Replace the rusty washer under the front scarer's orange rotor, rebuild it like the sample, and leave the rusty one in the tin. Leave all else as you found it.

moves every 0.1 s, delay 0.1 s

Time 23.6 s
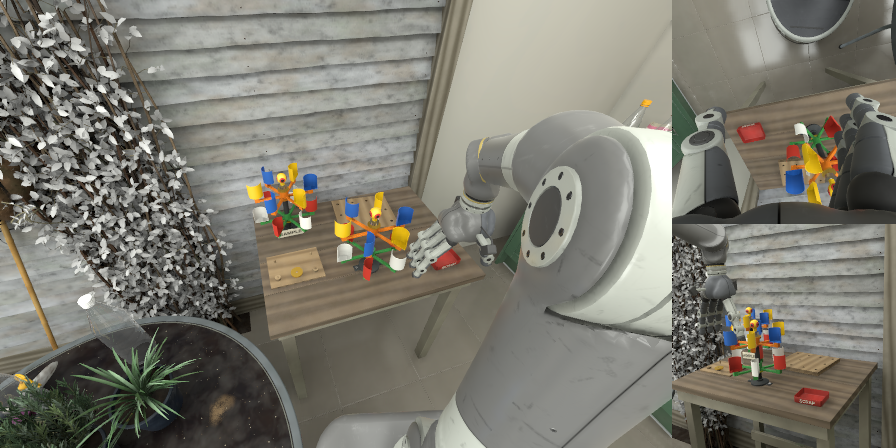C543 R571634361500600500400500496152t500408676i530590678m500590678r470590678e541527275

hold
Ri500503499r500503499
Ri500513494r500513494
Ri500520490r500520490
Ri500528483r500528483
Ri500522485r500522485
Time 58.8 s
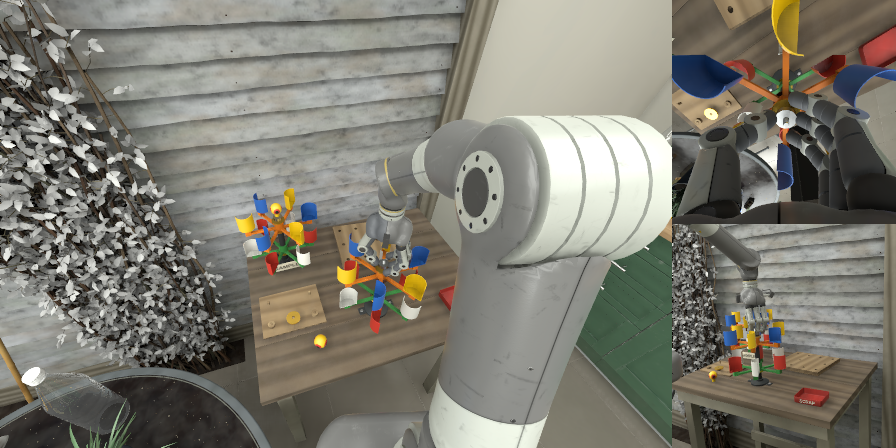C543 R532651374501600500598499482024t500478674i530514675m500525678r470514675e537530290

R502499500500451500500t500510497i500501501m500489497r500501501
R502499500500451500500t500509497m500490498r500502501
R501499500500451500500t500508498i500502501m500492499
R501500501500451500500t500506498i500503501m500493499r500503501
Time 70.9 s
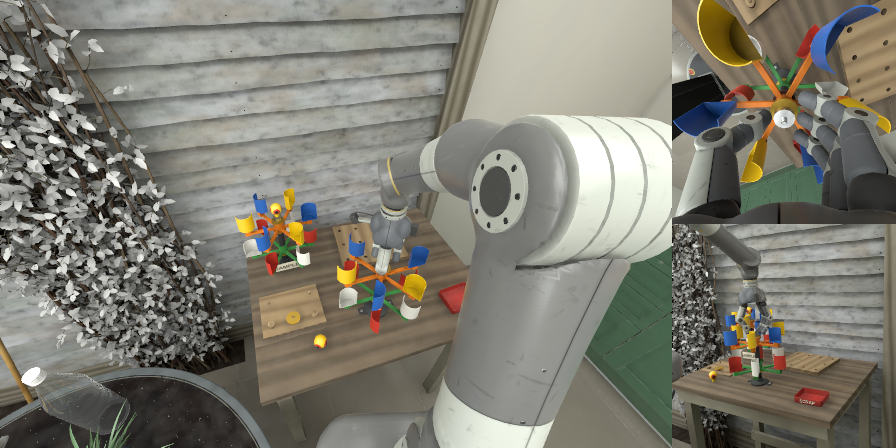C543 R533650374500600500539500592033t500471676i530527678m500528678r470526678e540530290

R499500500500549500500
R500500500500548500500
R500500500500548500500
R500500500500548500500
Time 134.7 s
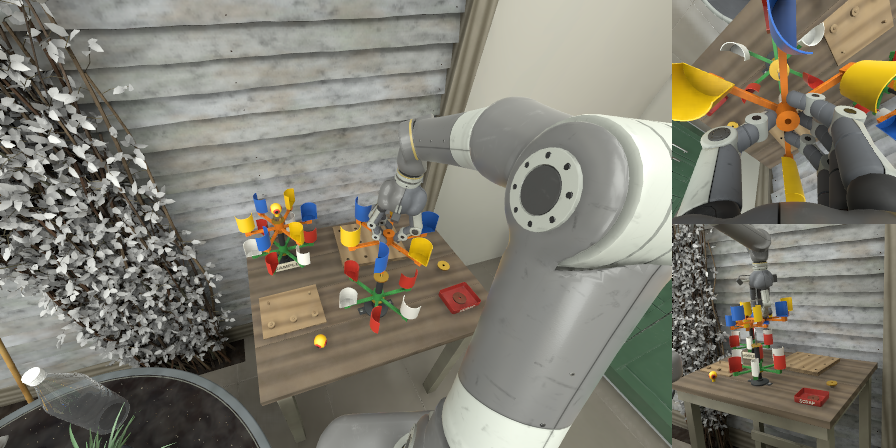C543 R537634382492600505408491539025t500479675i530511675m500528680r470512675e548530289

R494509478
R497511490t500513496i500499500m500478493
R499509497
hold
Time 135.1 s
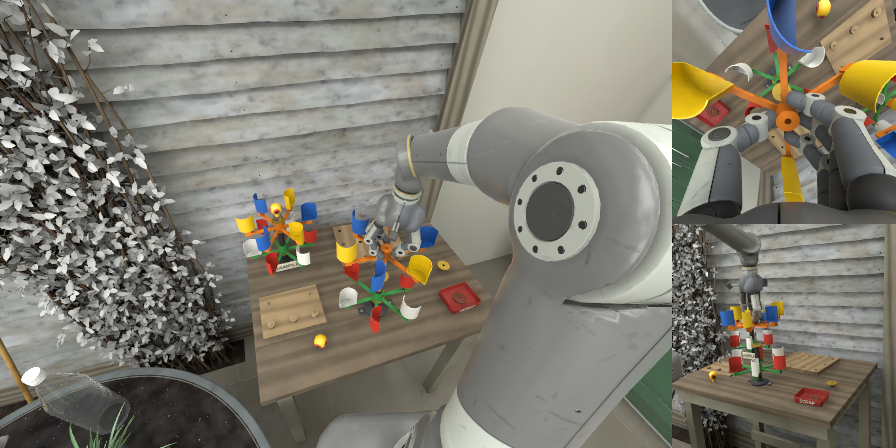C543 R534637374492600504409491539025t500479675i530511675m500528680r470512675e544528281

hold
Rt500512496m500479493
Rt500511496m500481494
R500502500498499500500t500510497i500501501r500501501
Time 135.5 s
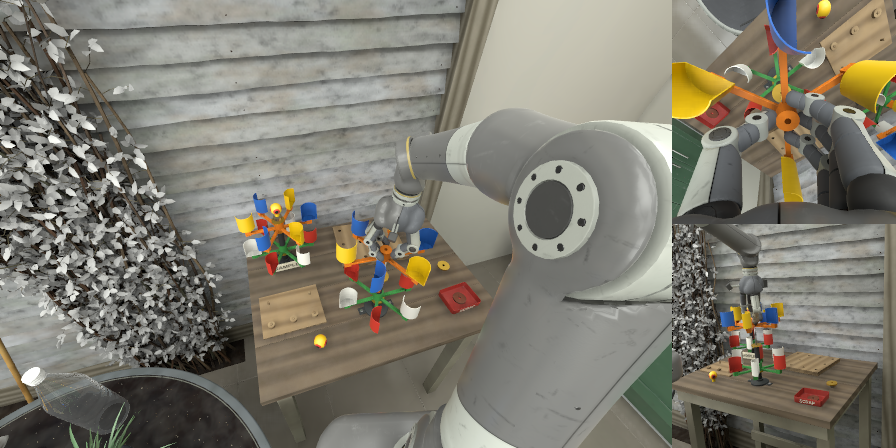C543 R534638374492600504409491539025t500479676i530511675m500528680r470512675e544528281

R500504500497499500500t500509497m500480494
R500505501497500500500i500501500
R500504501t500509497i500501500m500482495r500501500
R500502500t500508497m500484495
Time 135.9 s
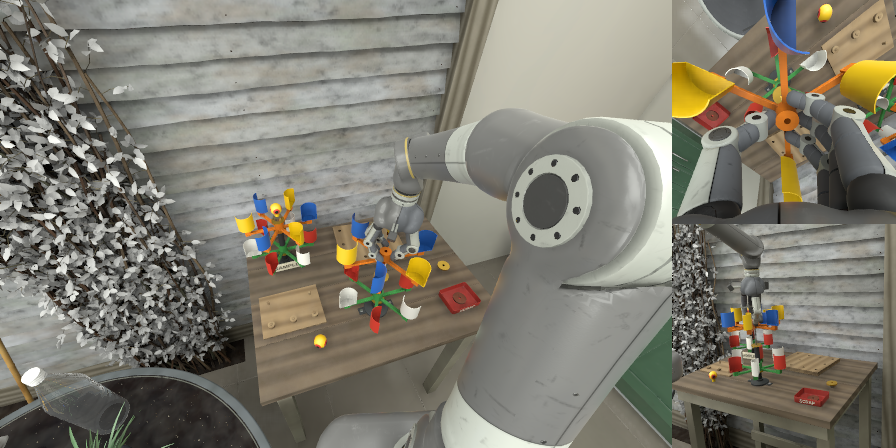C543 R534640374492600500408493539025t500479676i530512676m500527680r470513676e545529284

R500501500i500501500m500483495r500501500
R500502500m500482494
R500502500m500481494
R500501500t500509497
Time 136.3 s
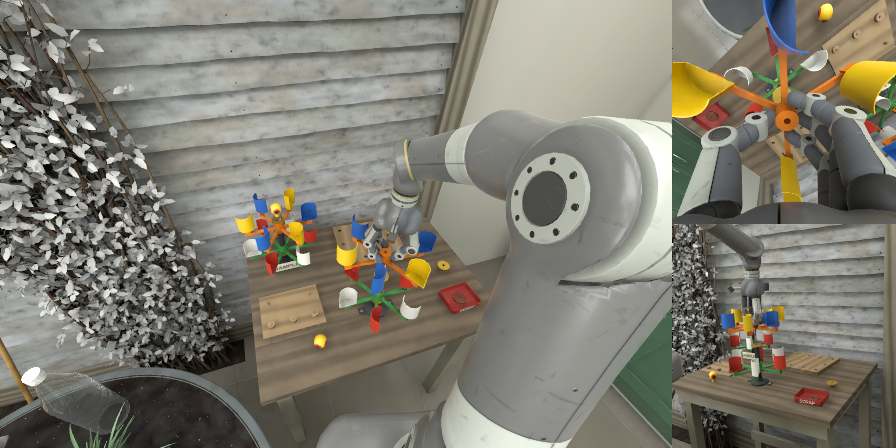C543 R534641374492600500408493539025t500478676i530512676m500527680r470514676e546529285

Rt500510497
Ri500499500m500481494r500499500
hold
hold
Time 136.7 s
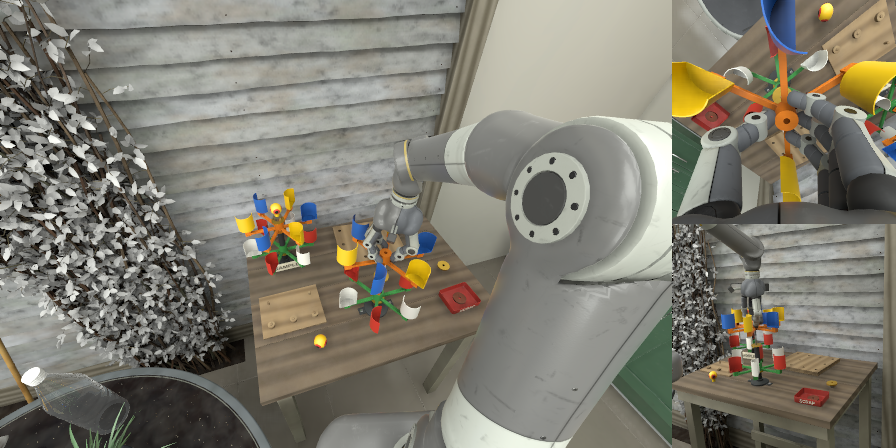C543 R534641374492600500408493539025t500478676i530512676m500526680r470513676e546529285

R500506500
R500513500
R500519500t500509497i500501500m500483494r500501500
R500522500
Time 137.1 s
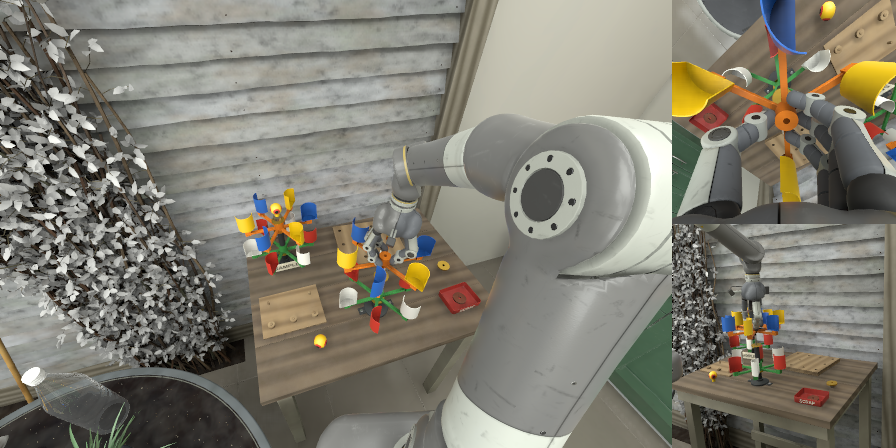C543 R534645374492600500408493539025t500478676i530512676m500526680r470513676e546530287

R500523499
R501523499
R501518500
R500512500
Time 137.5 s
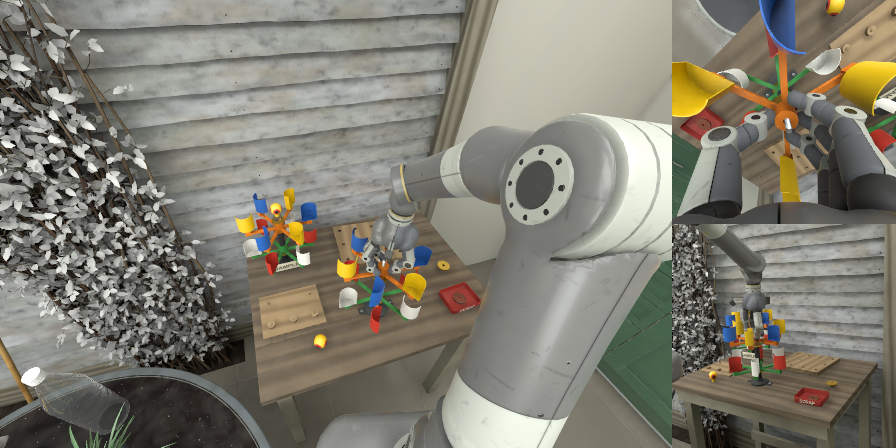C543 R534656374492600500408493539025t500478676i530513676m500526680r470514676e549532292

R500506500t500510497m500482494
hold
hold
hold
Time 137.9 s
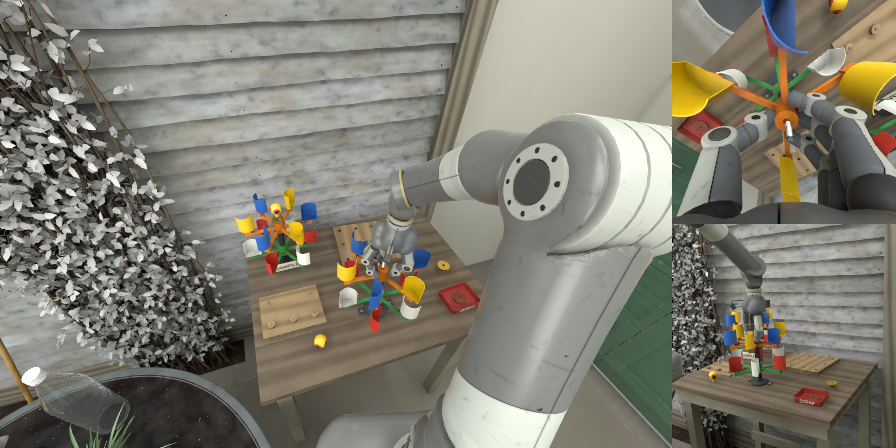C543 R534658374492600500408493539025t500478676i530513676m500526680r470514676e549532294

Rt500505498m500490497
R500500500500499500500t500499500m500499500
Rt500498500i500502500m500501500r500502500
R500499500t500497500i500503500m500503500r500503500
R500493500t500496500i500505500m500503499r500505500
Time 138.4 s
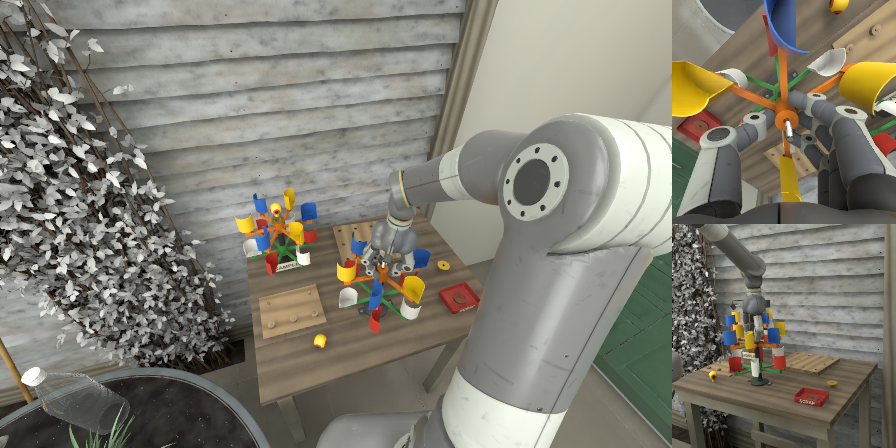C543 R534658374492600500408493538029t500476676i530513676m500528680r470515676e549532294

R500484500t500493500i500511501m500506499r500510501
R500473500t500486500i500520502m500512499r500519502
R501466500i500519501m500510499r500518501
R503466501i500513501m500504499r500513501
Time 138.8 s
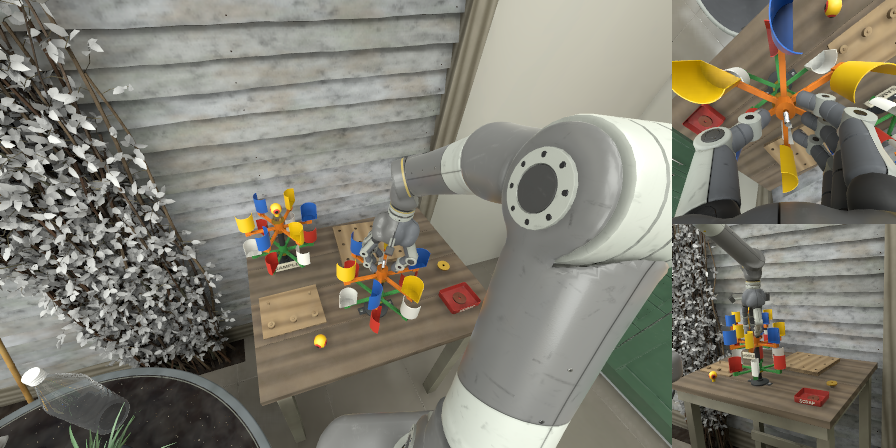C543 R534649374492600500408493538047t500467677i530528677m500537679r470528678e548531290

R507469504500500499500
R515475510
R525481516499500499500i500501500m500499500
R537487522499500499500i500501500m500499500
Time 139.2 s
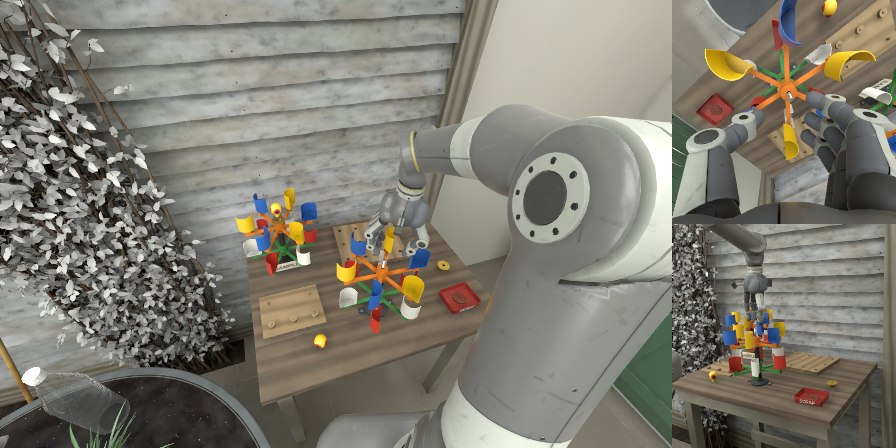C543 R538637376493600501408493538054t500461676i530537678m500539678r470537678e546529285

R545493527500500499500
R549500530500500499500e525513526
R550506531500500498500
R550513531
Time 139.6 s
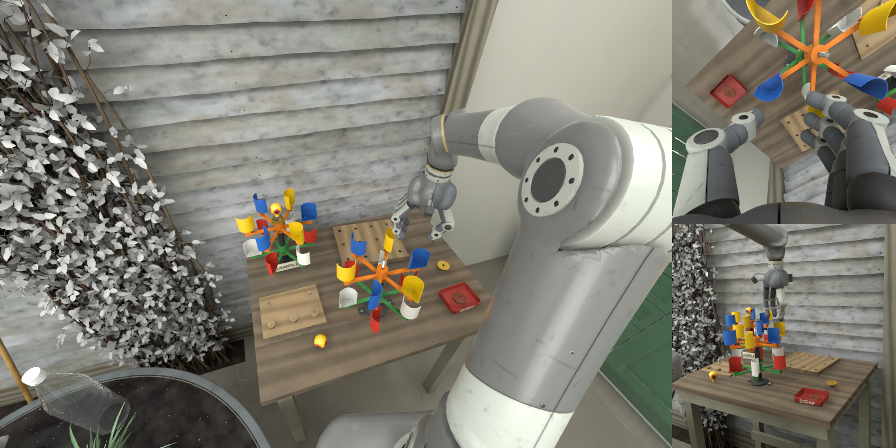C543 R559634389495600500408495538054t500461676i530537678m500538678r470537678e554533294

R548519530
R546525529501499498500
R544531527
R540537525501500498500
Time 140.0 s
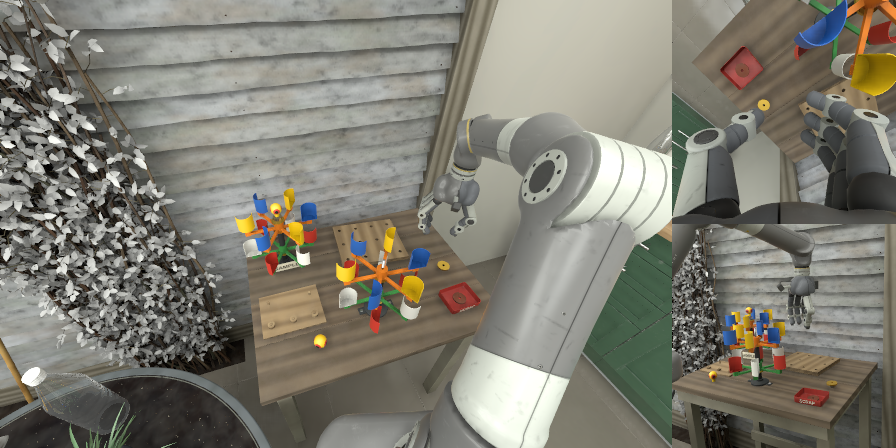C543 R581643402496600499407497537054t500461676i530537678m500538678r470537678e565543308

R536542523501500498500
R530547520
R524551516501500498500
R518554512
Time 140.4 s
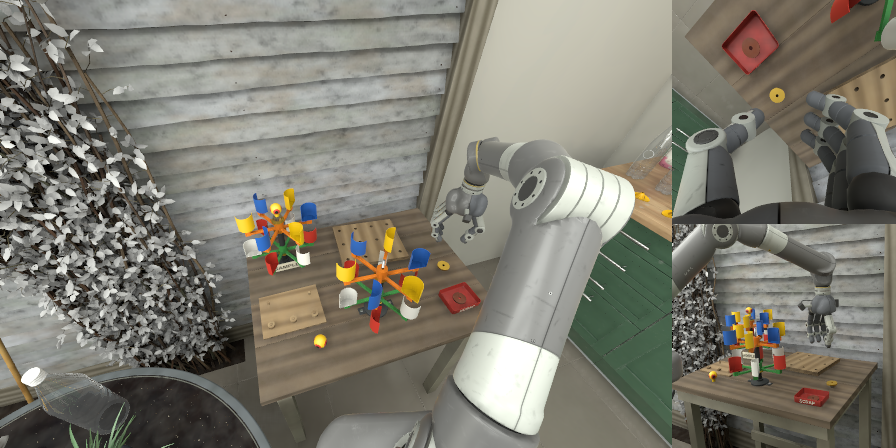C543 R595660411498600499407498538054t500461676i530537678m500538678r470537678e575557321

R511553508
R506547505
R502539502
R499529501501500499500
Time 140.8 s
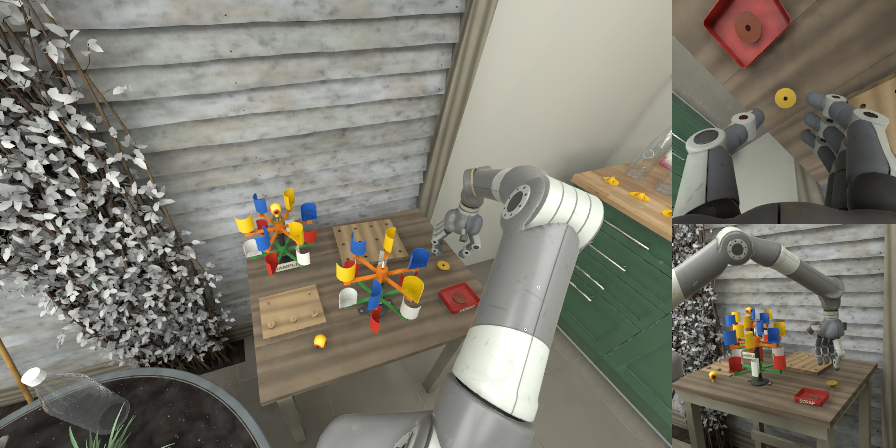C543 R601685414499600499407499538054t500461676i530537678m500538678r470537678e580570329

R498519500
R499509500
hold
hold
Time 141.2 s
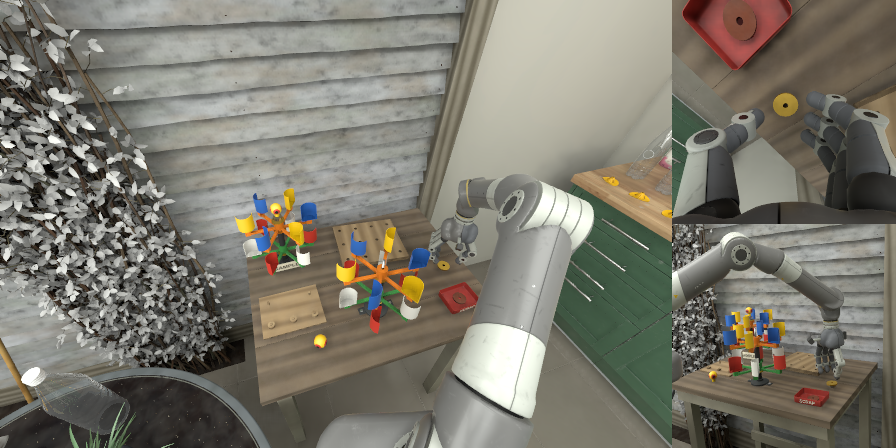C543 R601692415500600500407500538054t500461676i530537678m500538678r470537678e581574331

hold
R499505500
R499512500
R500520500
R500523500
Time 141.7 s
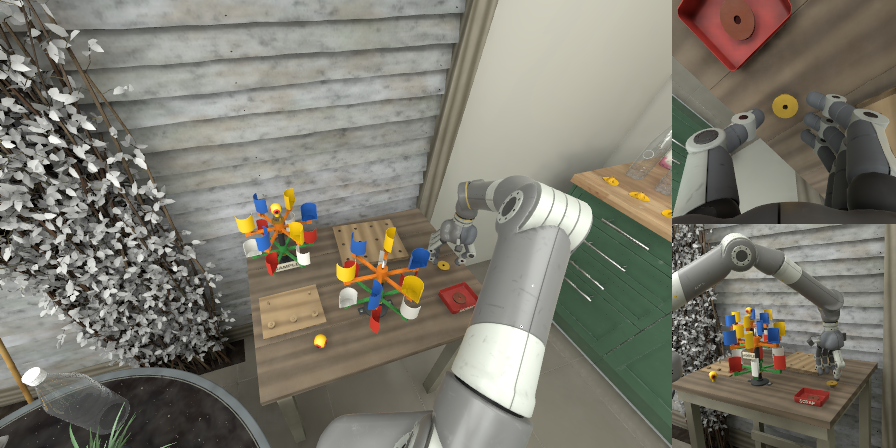C543 R601695415500600500407500538054t500461676i530537678m500538678r470537678e581575332

R500520500
R500514500
R500506500
Re504501498
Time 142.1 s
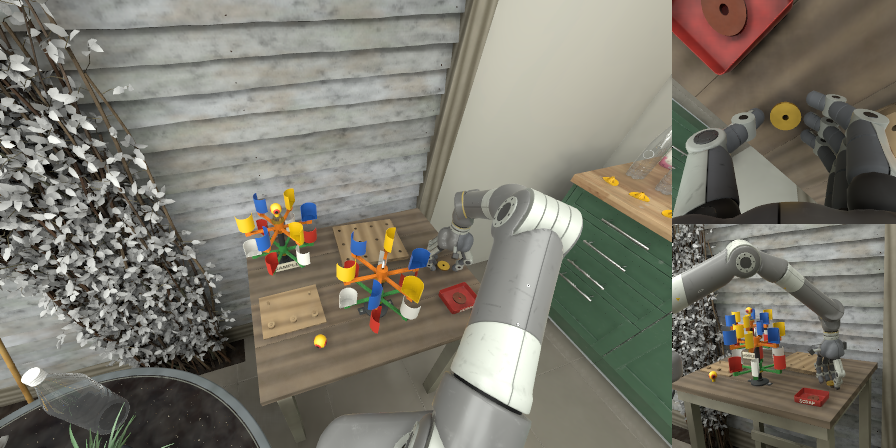C543 R601703415500600500407500538054t500461676i530537678m500538678r470537678e582580334

hold
hold
Rt500505499i500496500m500496500r500496500
Rt500513499i500488500m500488500r500488500
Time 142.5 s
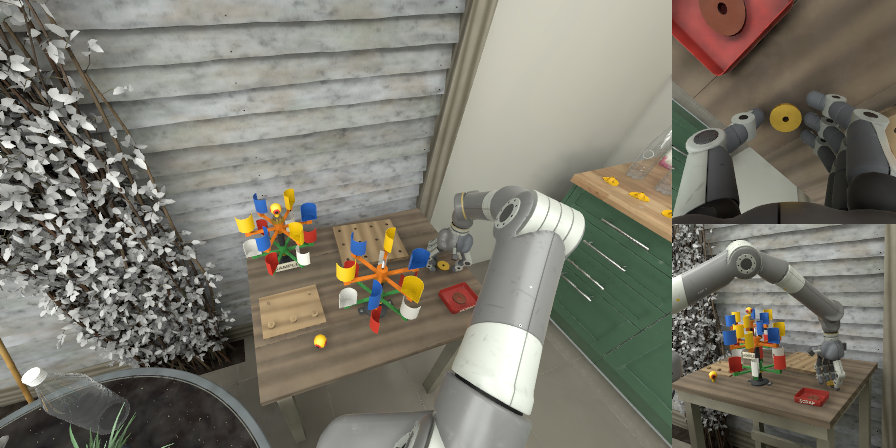C543 R601704415500600500407500538054t500461676i530537678m500538678r470537678e583581334

Rm500488500r500488500
Rt500512500i500488500m500488500r500488500
Rt500501500i500501500m500500499r500501500
Rt500504498i500502499m500497498r500502499
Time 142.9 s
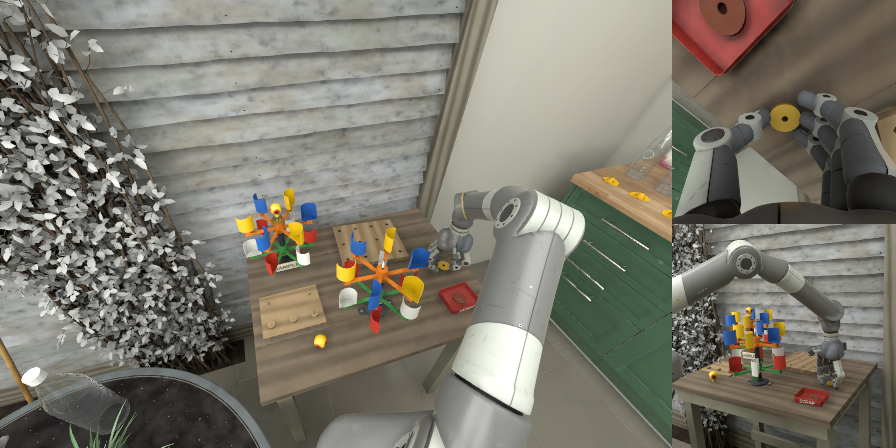C543 R601703415500600500407500538037t500470677i530524678m500531679r470524678e583580334

Rt500508496i500501498m500494497r500501498
Ri500498499m500493498r500498499
R500498500t500510497i500496499m500490498r500496499
R500492500t500508498m500489498
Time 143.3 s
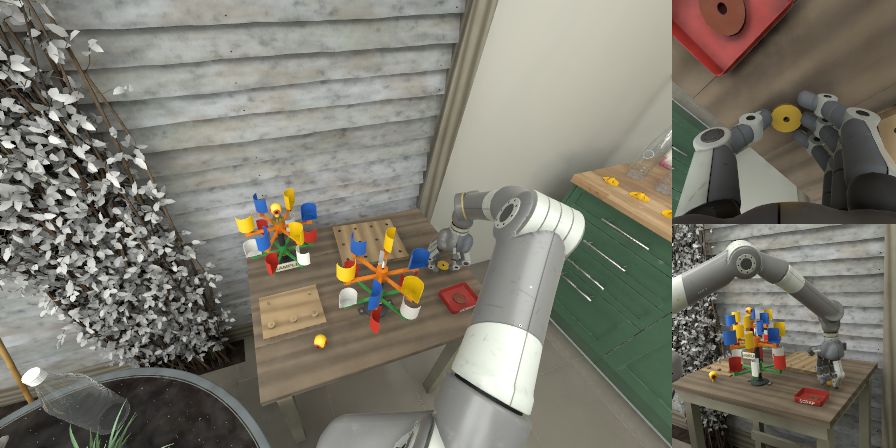C543 R601704415500600500407500538037t500472675i530526677m500533678r470525677e583581334

R500483500m500488498
R500472499m500487497r500498500
R500461500i500499500
R499451499
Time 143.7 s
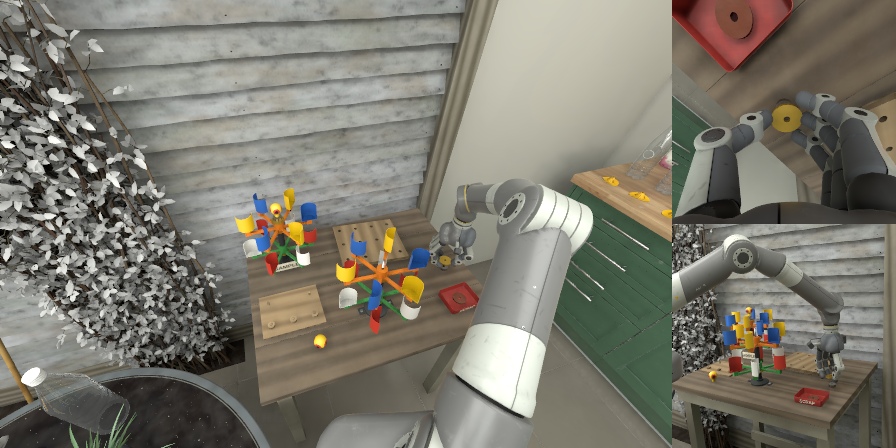C543 R601694415500600500407500538036t500473675i530523676m500533679r470522676e582576332

R496444498
R491441494
R485442491500501500500
R478444487
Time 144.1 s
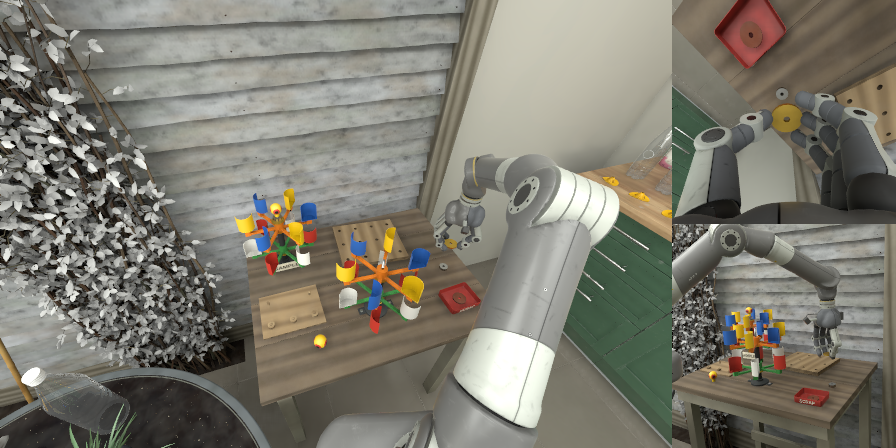C543 R598669413500600501407500538036t500473675i530523676m500533679r470522676e578564325

R472447484499501500500
R466453480
R461459477499501501500
R457464474499502501500
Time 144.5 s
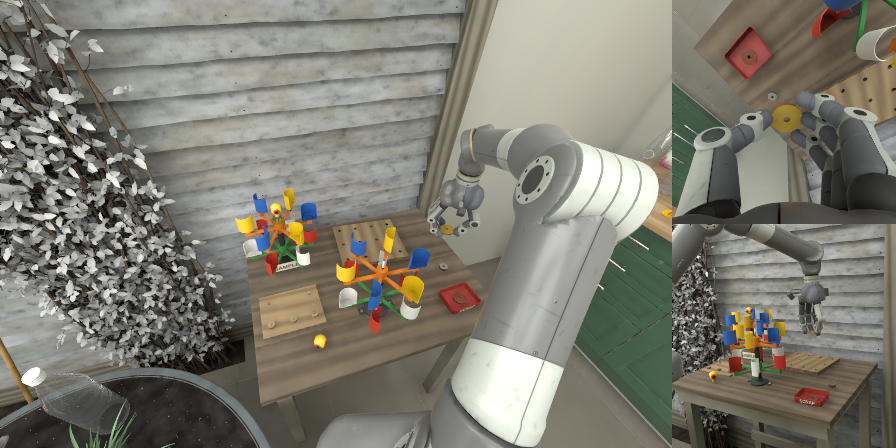C543 R585647405500600501408500539036t500473675i530523676m500533679r470522676e569549314

R454469473499502500500
R452476471
R449482469499501500500
R448489469499502501500
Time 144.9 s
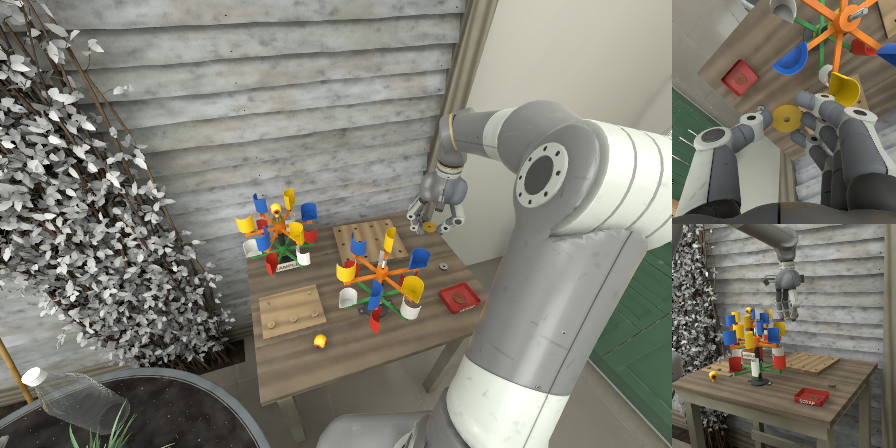C543 R568635394501600501409500541036t500473675i530523676m500533679r470522676e557537300

R448495469499502501500
R450503470499502501500
R454510472
R466517479499501500500
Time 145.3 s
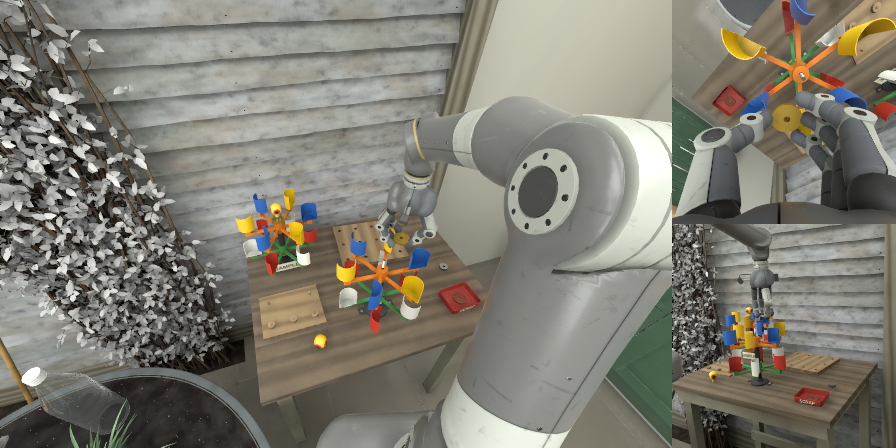C543 R542634379500600501410500544036t500473675i530523676m500533679r470522676e547530288

R477521486499502500500
R488520494
R497516498500500501500
R500509499
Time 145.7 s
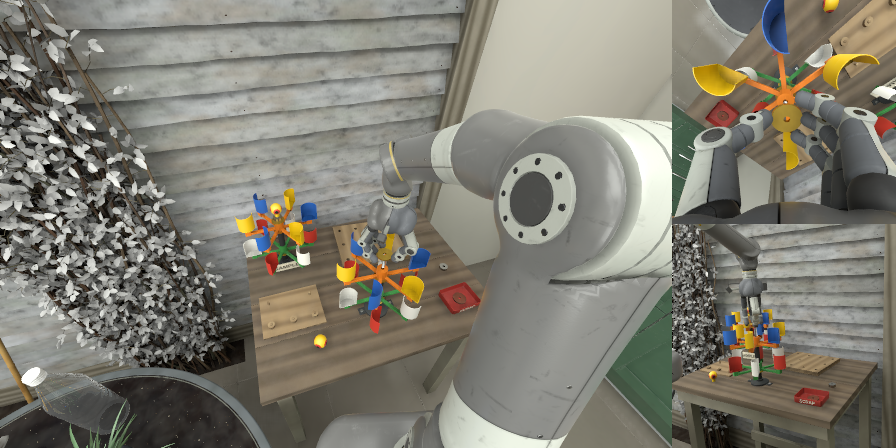C543 R533642374501600500411501545036t500473675i530523676m500533679r470522676e544529286

hold
hold
hold
R501503500
R502505499i500499500m500486496
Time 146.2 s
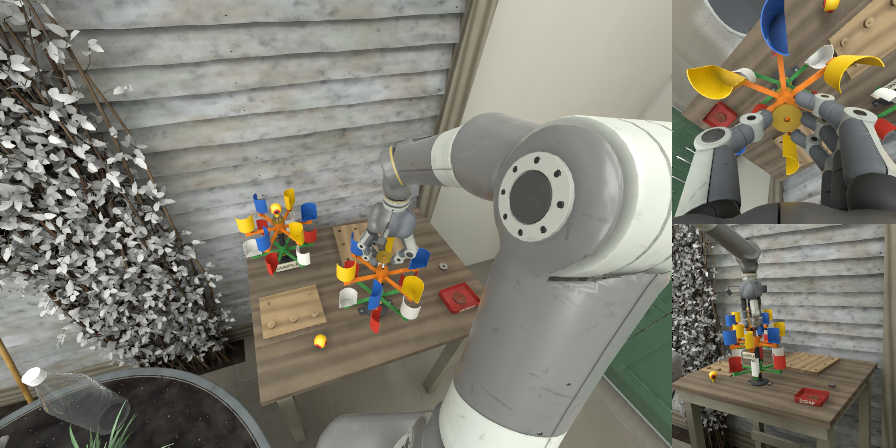C543 R533644374500600500411500545036t500473675i530523676m500533679r470522676e544529287

R501505499
R500503500
R500503501
R501503501
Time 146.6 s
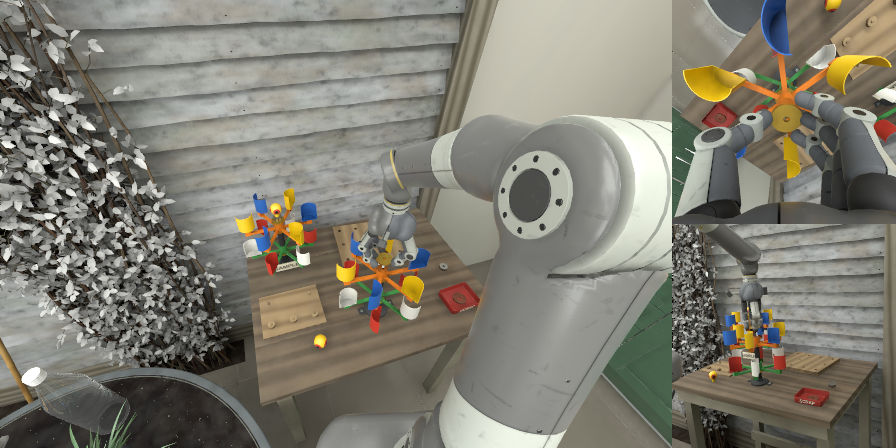C543 R534646374500600500411500545036t500473675i530522676m500532678r470522676e544530287

R500502500
R500501499
hold
R500500500
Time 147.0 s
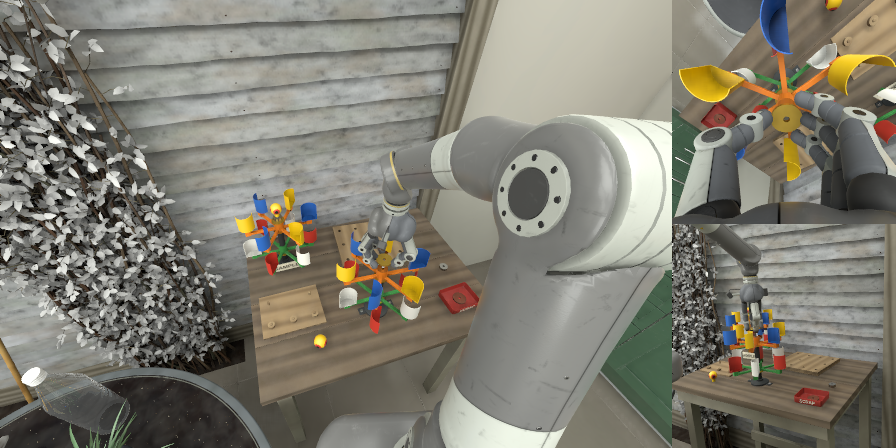C543 R534647374500600500411500545036t500473675i530522676m500532678r470522676e545530288

hold
hold
R500504500
R500510500
R500514500
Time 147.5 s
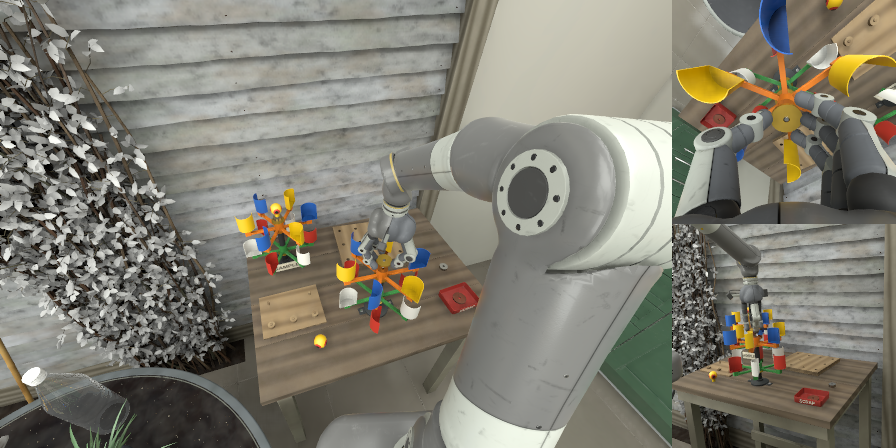C543 R534648374500600500411500545036t500473675i530522676m500532678r470522676e545530289

R500516500
R500513499
R500509500
R500504500
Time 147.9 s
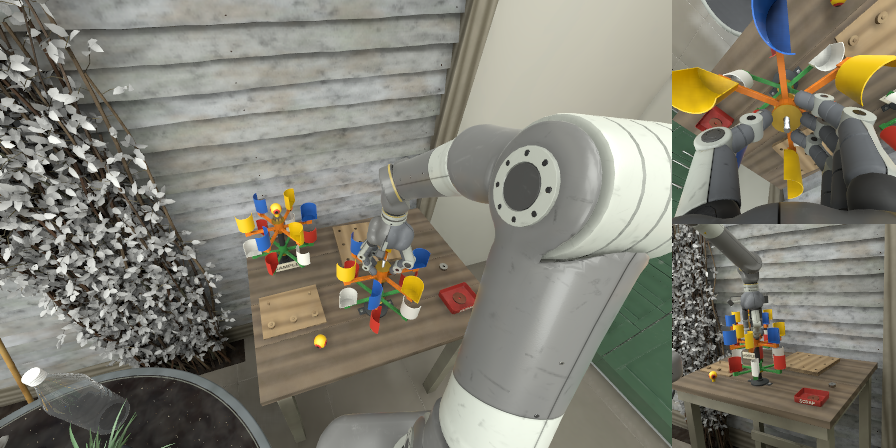C543 R534654374500600500411500545036t500473675i530522676m500532678r470522676e546531292

hold
hold
Rt500505499m500490497
R500500500500499500500t500502500m500496499
Rt500499500i500501500m500501500r500501500
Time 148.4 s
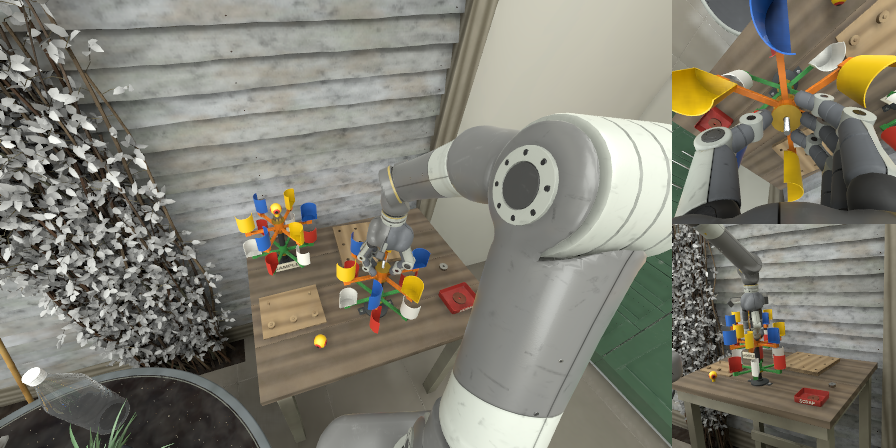C543 R534655374500600500411500545036t500472675i530522676m500532678r470522676e546531292

R500499500t500498500i500502500m500502500r500502500
R500492500t500497499i500504500m500503500r500504500
R500484500t500496500i500505500m500504500r500505500
R500474499t500492500i500511501m500505500r500511501
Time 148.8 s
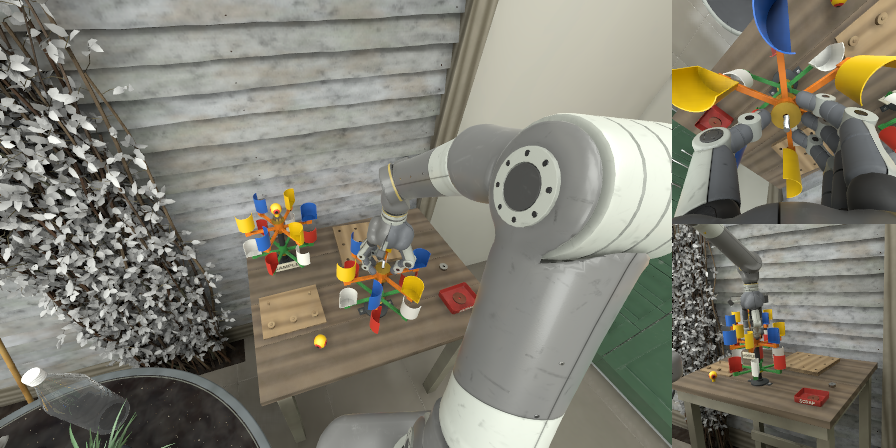C543 R534653374500600500410500544042t500470675i530524676m500535678r470524676e546531291

R501467500i500510502m500502500r500510502
R503467502i500508502m500499500r500508502
R508472505t500497501i500504501r500504501
R518477511500499500500i500502500r500502500
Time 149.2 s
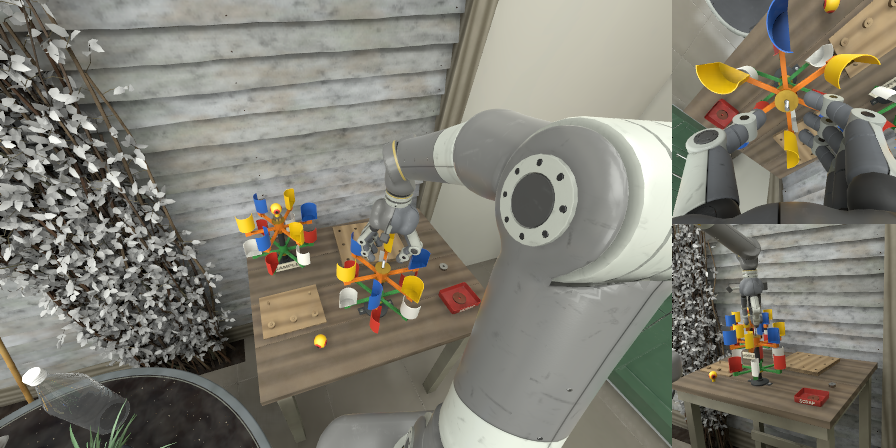C543 R535639375500600500410500544051t500463675i530535678m500537678r470535678e544529285

R527482517
R537489523499499500500i500501500r500501500e517507517
R546495528e523511524
R550502531500499500500
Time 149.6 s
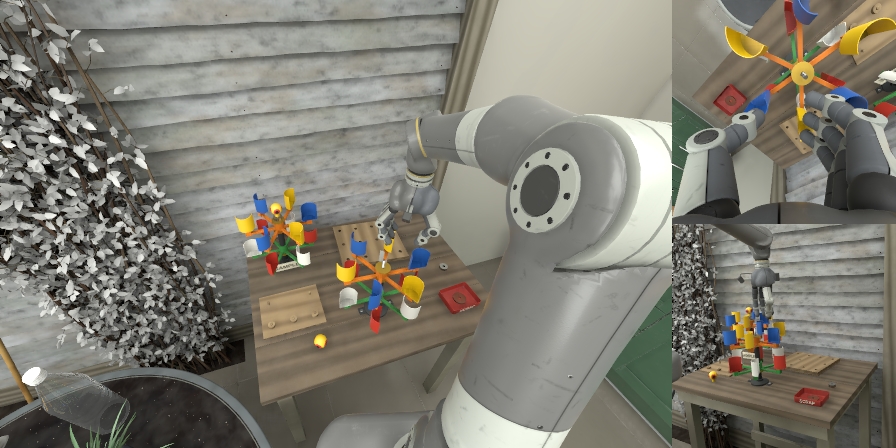C543 R549632383500600500410500543051t500462676i530536678m500536678r470536678e548530288

R550508531500498500500
R549515530
R548521530501499499500
R546526528501498499500
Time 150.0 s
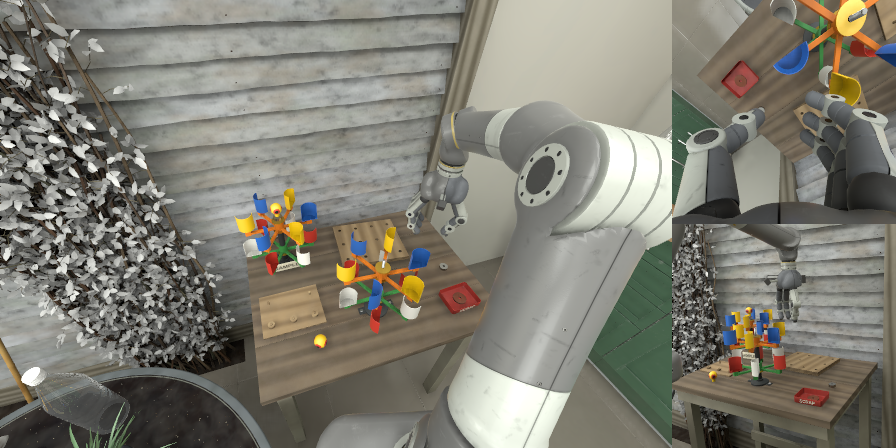C543 R571637396499600499409500541051t500462676i530536678m500536678r470536678e559538301

R543531526
R539537524
R535543522501499500500
R530548519
